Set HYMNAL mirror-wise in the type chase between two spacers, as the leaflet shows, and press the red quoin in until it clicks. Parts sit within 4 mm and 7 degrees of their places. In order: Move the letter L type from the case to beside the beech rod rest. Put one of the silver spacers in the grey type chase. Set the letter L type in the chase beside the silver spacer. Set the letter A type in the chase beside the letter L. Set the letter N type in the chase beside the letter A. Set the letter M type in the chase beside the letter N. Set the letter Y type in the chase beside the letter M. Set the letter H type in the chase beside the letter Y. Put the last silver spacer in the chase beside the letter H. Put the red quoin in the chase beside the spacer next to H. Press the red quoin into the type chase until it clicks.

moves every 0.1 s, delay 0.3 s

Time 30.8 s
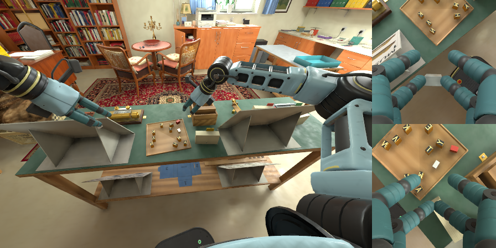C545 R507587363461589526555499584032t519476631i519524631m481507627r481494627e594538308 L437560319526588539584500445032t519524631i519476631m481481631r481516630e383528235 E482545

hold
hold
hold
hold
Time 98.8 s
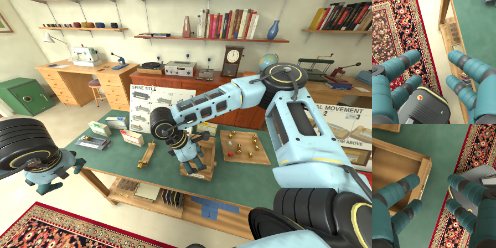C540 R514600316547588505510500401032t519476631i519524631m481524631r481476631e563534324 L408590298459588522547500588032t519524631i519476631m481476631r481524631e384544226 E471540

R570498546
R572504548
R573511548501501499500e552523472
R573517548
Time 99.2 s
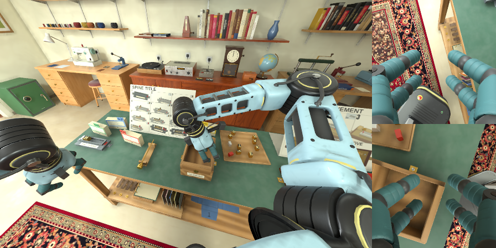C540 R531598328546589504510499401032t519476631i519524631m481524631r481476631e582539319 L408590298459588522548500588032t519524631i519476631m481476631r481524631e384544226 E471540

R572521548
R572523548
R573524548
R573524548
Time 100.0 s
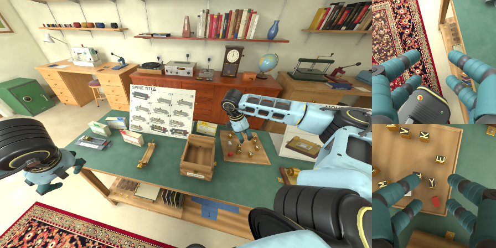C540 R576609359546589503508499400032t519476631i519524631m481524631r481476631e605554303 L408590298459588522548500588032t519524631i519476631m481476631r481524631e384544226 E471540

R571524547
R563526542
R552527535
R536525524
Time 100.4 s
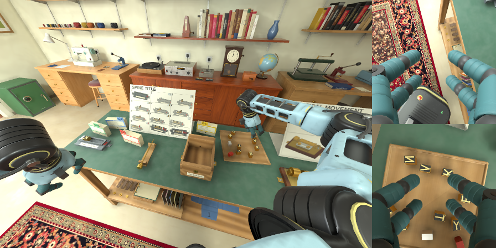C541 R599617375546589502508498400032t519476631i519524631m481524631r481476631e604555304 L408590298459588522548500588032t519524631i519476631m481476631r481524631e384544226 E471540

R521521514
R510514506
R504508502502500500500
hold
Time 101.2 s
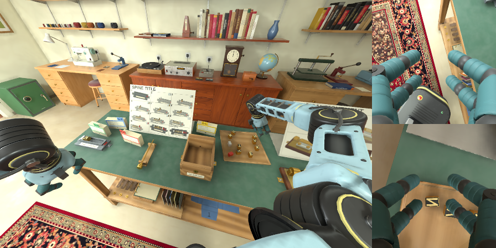C541 R613626384547588504508500400032t519476631i519524631m481524631r481476631e599556310 L408590298459588522547500588032t519524631i519476631m481476631r481524631e384544226 E471540

R501509501
R502515502500499500500
R502521502
R502523501
R502520500
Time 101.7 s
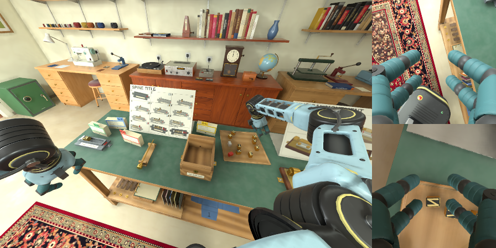C541 R613628385547588504508500400032t519476631i519524631m481524631r481476631e598556310 L408590298459588522547500588032t519524631i519476631m481476631r481524631e384544226 E471540

R501514500
hold
hold
hold
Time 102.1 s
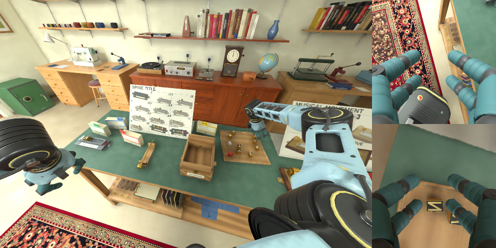C541 R613635385547588504509500400032t519476631i519524631m481524631r481476631e596558312 L408590298459588522547500588032t519524631i519476631m481476631r481524631e384544226 E471540

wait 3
R501502499
hold
hold
Rm500492501r500507501
Rm500485496r500515496
Rm500485496r500515496
Rm500485495r500515495
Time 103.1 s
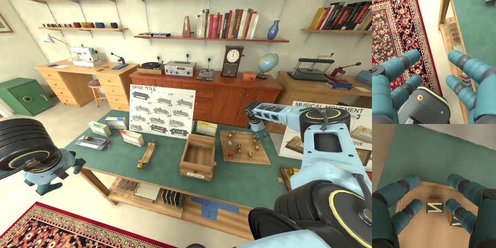C541 R613635385547588504509500400032t519476631i519524631m481524631r481476631e596558312 L408590298459588522547500588032t519524631i519476631m481476631r481524631e384544226 E471540

Rm500485495r500515495
hold
hold
hold
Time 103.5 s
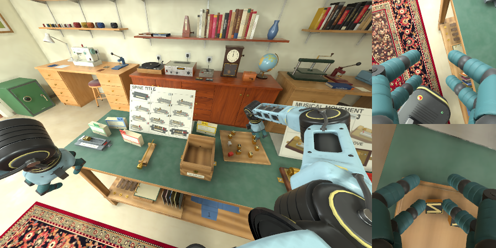C541 R613635385547588504509500400032t519476631i519524631m481517631r481482631e596558312 L408590298459588522547500588032t519524631i519476631m481476631r481524631e384544226 E471540

hold
R501494499
R501486498
R499472498
R495462496
R483458490500502500500
R469460483500503500500
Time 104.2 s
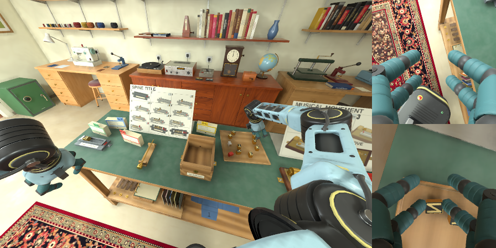C541 R613633385547588504509500400032t519476631i519524631m481517631r481482631e598557311 L408590298459588522547500588032t519524631i519476631m481476631r481524631e384544226 E471540

R452466476500505500500
R440472470500506500500
R432476467500507500500
R430477465499507500500
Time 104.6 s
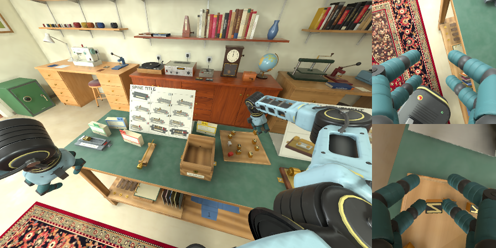C541 R606620382547588504507501400032t519476631i519524631m481517631r481482631e602555307 L408590298459588522547500588032t519524631i519476631m481476631r481524631e384544226 E471540

R429478465499507500500
R429478464498507500500
R429478464499507500500e476486521
R429478464498507501500e471482523
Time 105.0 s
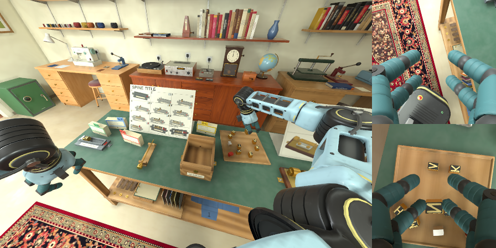C541 R585611372547588502501502400032t519476631i519524631m481517631r481482631e601553308 L408590298459588522547500588032t519524631i519476631m481476631r481524631e384544226 E471540

R428478464499507501500
R428478464498507501500
R428478464499507501500e455474524
R429478464499507501500e450467521
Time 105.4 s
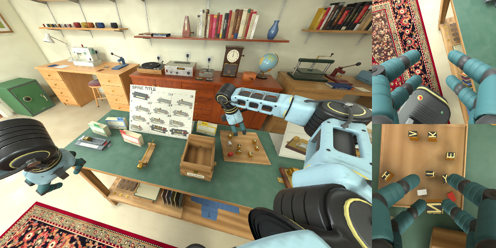C541 R562604361547588498494501400032t519476631i519524631m481517631r481482631e594549313 L408590298459588522547500588032t519524631i519476631m481476631r481524631e384544226 E471540

R431478465499507500500e448464517
R435479466499507500500e445464513
R447484472499506501500e453472509
R461489479499505501500e464480505
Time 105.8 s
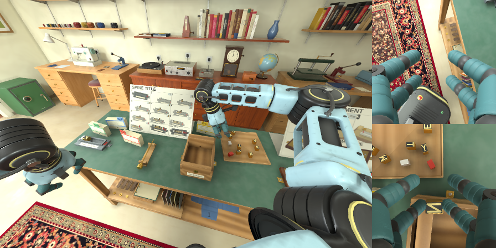C541 R539596350547588495487501401032t519476631i519524631m481517631r481482631e581540320 L408590298459588522547500588032t519524631i519476631m481476631r481524631e384544226 E471540

R478494488
hold
hold
hold
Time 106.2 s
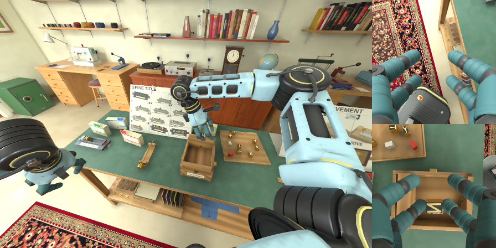C540 R522591342547588492481501402032t519476631i519524631m481517631r481482631e569533322 L408590298459588522547500588032t519524631i519476631m481476631r481524631e384544226 E471540

hold
hold
B502503500
R501501499 B507509500
B512515499
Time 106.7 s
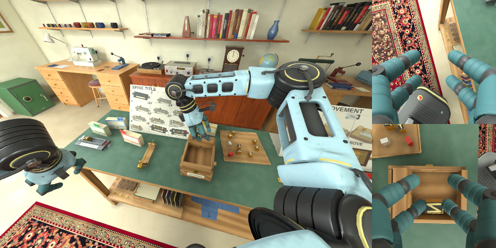C541 R520590341546588491480500402032t519476631i519524631m481517631r481482631e568533323 L408590298459588522547500588032t519524631i519476631m481476631r481524631e384544226 E471540

B517521499
B522528499
B527534499
B531539498
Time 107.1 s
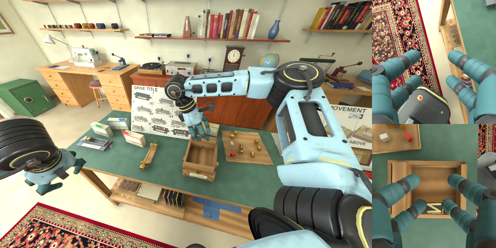C540 R519591341546588491480500402032t519476631i519524631m481517631r481482631e566533323 L407590299458588522547500588032t519524631i519476631m481476631r481524631e382545227 E471540

B534544498
B537548498
B540551499
B543554498
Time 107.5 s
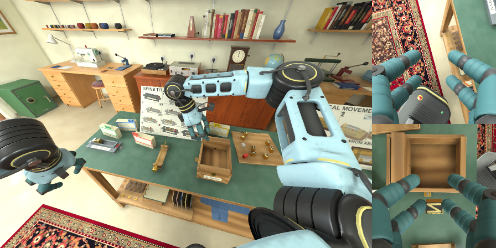C540 R519591341546588491480500402032t519476631i519524631m481517631r481482631e566533323 L407590299458588522547500588032t519524631i519476631m481476631r481524631e383545226 E471540

B545557498
B546559498
B547559498
B547559498
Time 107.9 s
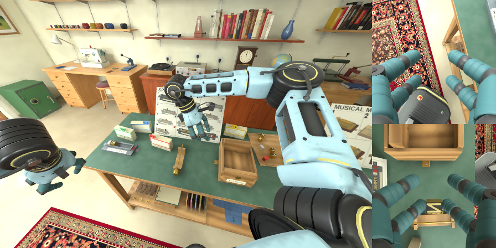C540 R519591341546588491480500402032t519476631i519524631m481517631r481482631e566533323 L408590299458588522547500588032t519524631i519476631m481476631r481524631e383545227 E471540

B546559498
B545558498
B543555498
B541552498
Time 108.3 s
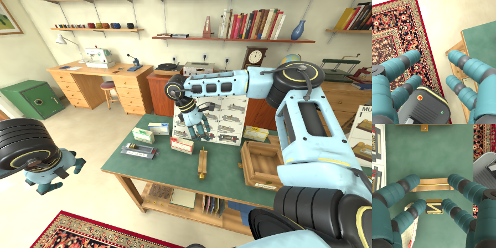C540 R519591341546588491480500402032t519476631i519524631m481517631r481482631e567533323 L408590299459588522547500588032t519524631i519476631m481476631r481524631e383544226 E471540

B539549498
B536545498
B532541498
B528536499
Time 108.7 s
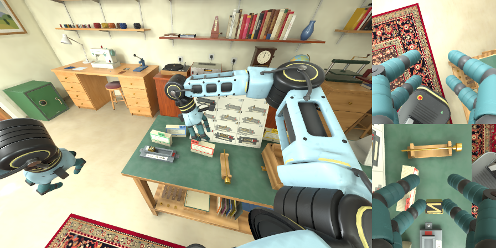C540 R520591341546588491480500402032t519476631i519524631m481517631r481482631e567533323 L408590298459588522547500588032t519524631i519476631m481476631r481524631e383544226 E471540

B523530499
B518523499
B514517499
B509511500
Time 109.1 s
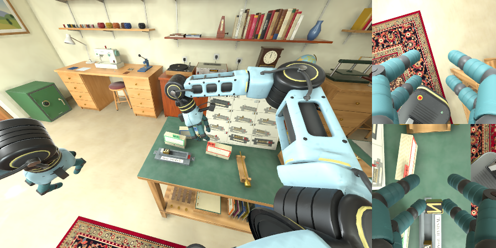C540 R520590341546588491480500402032t519476631i519524631m481517631r481482631e568533323 L408590298459588522547500588032t519524631i519476631m481476631r481524631e384544226 E471540

hold
hold
hold
hold
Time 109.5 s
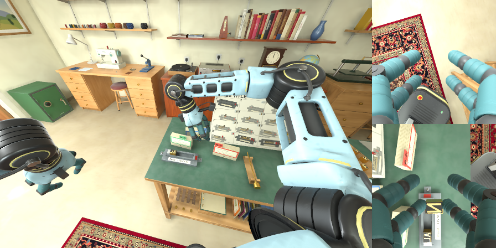C541 R520591341546588491480500402032t519476631i519524631m481517631r481482631e568533323 L408590298459588522548500588032t519524631i519476631m481476631r481524631e384544226 E471540

hold
hold
hold
hold
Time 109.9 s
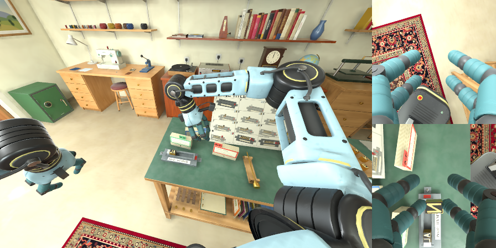C540 R519591341546588491480500402032t519476631i519524631m481517631r481482631e566533323 L408590299458588522547500588032t519524631i519476631m481476631r481524631e383544226 E471540

hold
R495507501
R487516505
R473532511
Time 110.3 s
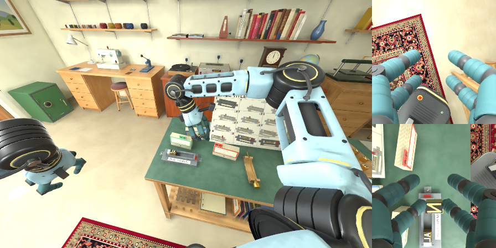C540 R519591341546588491480500402032t519476631i519524631m481517631r481482631e566533323 L408590299459588522547500588032t519524631i519476631m481476631r481524631e383544226 E471540

R462545516
R453556520
R450561521
R453562519501499501500
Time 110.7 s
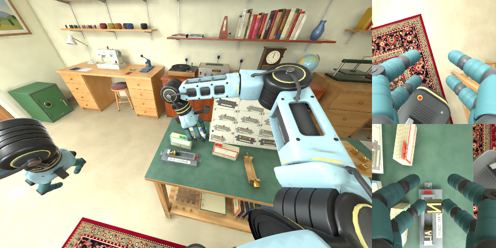C540 R513598344546588490480500402032t519476631i519524631m481517631r481482631e558536326 L408590299458588522547500588032t519524631i519476631m481476631r481524631e383544227 E471540

R461558515
R474547509
R485534505
R494520502
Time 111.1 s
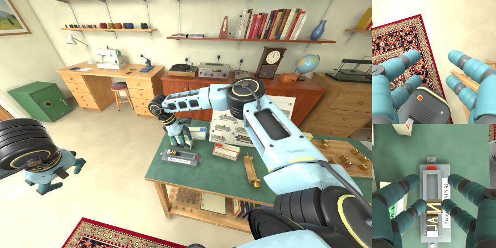C540 R498617351547588489480499402032t519476631i519524631m481517631r481482631e539547327 L408590298459588522547500588032t519524631i519476631m481476631r481524631e383544226 E471540

hold
hold
hold
hold
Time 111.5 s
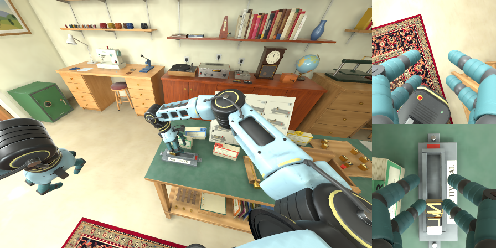C540 R494626352546588490480500402032t519476631i519524631m481517631r481482631e534552327 L408590298459588522547500588032t519524631i519476631m481476631r481524631e383544226 E471540

hold
hold
hold
R500500499
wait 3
R502504499
R503507499
R504513499500501500500
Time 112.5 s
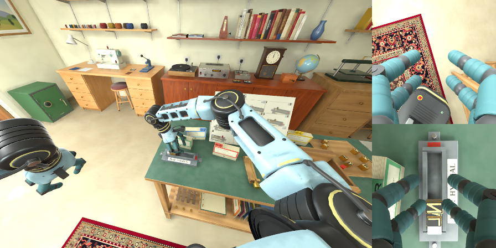C540 R494626352546588491480500402032t519476631i519524631m481517631r481482631e534552327 L408590298459588522547500588032t519524631i519476631m481476631r481524631e383544226 E471540

R505516498
R503516499
R501513499
R499509499
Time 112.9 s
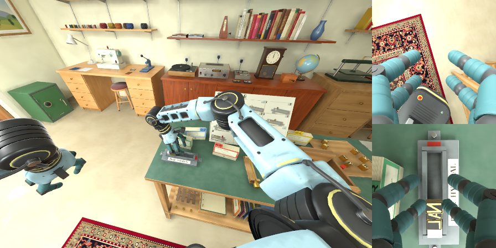C540 R495629352546588491480500402032t519476631i519524631m481517631r481482631e534554327 L408590298459588522547500588032t519524631i519476631m481476631r481524631e383544226 E471540

R498505499
R499503499
hold
hold
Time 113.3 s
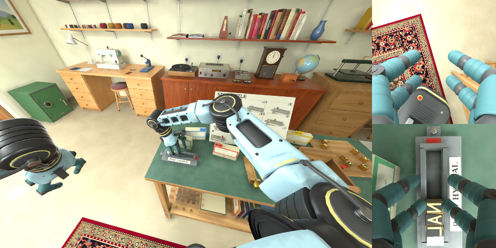C540 R495633352546588490479500402032t519476631i519524631m481517631r481482631e533556327 L408590298459588522547500588032t519524631i519476631m481476631r481524631e383544226 E471540

hold
Rm500507500r500493500
Rm500509500r500491500
Rm500508499r500492499
Rm500506500r500494500
Rm500500499r500501500
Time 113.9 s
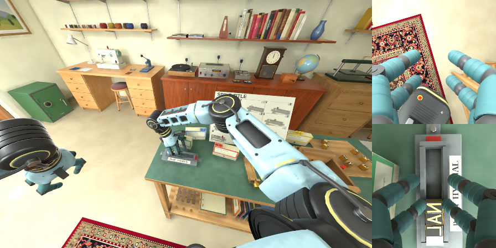C540 R494633352546588490479500402032t519476631i519524631m481519631r481481631e533556327 L408590298459588522547500588032t519524631i519476631m481476631r481524631e383544226 E471540

Rm500498500
Rm500497500
hold
hold
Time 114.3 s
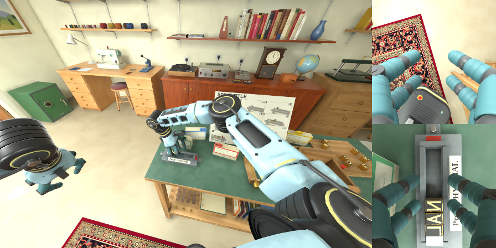C540 R494633352546588490479500402032t519476631i519524631m481525631r481475631e533556327 L408590298459588522547500588032t519524631i519476631m481476631r481524631e383544226 E471540

R501493499m500501500r500499500
R501483498500498500500
R503464494500491500500
R505447488500481500500
R507434479499469500500e526451498
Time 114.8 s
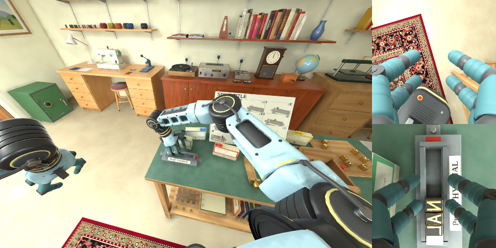C540 R494631352546588491480500402032t519476631i519524631m481524631r481476631e534555327 L408590298459588522547500588032t519524631i519476631m481476631r481524631e383544226 E471540

R508429473499459500500
R508439474499454499500
R507454480500454499500
R504474489500461499500
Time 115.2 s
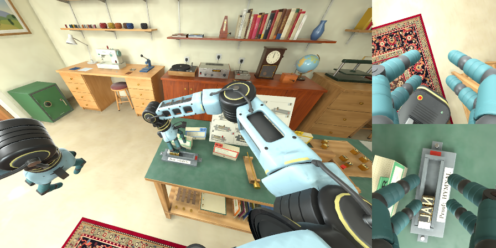C540 R496613348546589504508500400032t519476631i519524631m481524631r481476631e541542327 L408590298459588522547500588032t519524631i519476631m481476631r481524631e383544226 E471540

R502488495500471499500
R500496498499483499500
R500499499
hold
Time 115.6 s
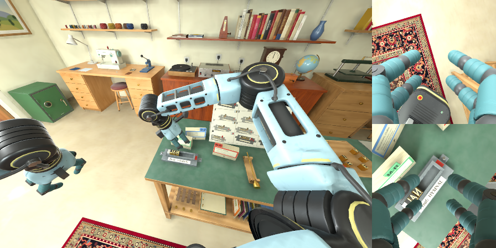C540 R497601344540588524551501414032t519476631i519524631m481524631r481476631e549533325 L408590299459588522547500588032t519524631i519476631m481476631r481524631e383545227 E471540

hold
hold
B499498499
B494490494
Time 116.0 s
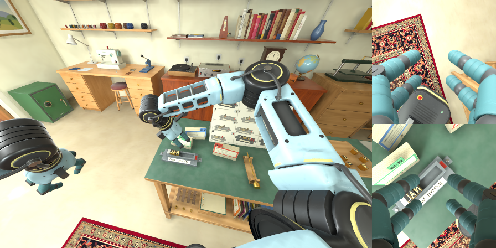C540 R497600343539588526557500418032t519476631i519524631m481524631r481476631e550533325 L408590299459588522547500588032t519524631i519476631m481476631r481524631e383545226 E471540

B488480488
B482469482
B476460476
B471452471
B467447468
